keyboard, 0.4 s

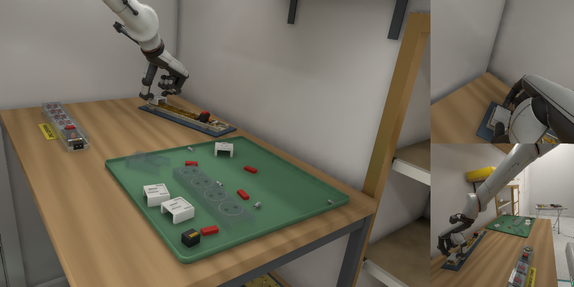R -162 330 1135, -19 97 15, 64 1 76, 22, tips 24 37 155, 24 95 157, 9 64 88, -15 61 79, -31 60 72. Camera 365, 3 38 92, 100 -8 0

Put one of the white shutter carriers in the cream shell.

> d2 f2 s2 x15 index 0 1 0
